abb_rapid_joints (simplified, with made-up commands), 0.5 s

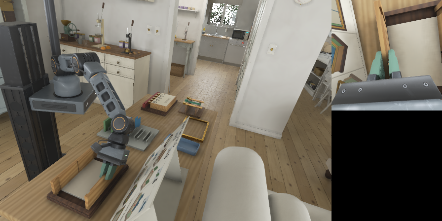R joints 49 68 54 136 -49 90, 419 -560 71, -21 -55 -81, -93 36 0, 12. Torso joints 522. Base. Camera 560 -1070 615, 7 89 -46, 99 -2 11
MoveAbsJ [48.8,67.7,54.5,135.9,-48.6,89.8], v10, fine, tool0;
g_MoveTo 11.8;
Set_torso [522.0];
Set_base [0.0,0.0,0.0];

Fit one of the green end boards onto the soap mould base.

MoveAbsJ [48.8,67.5,54.6,135.9,-48.7,89.7], v10, fine, tool0;
g_MoveTo 25.8;
Set_base [0.3,0.0,0.0];
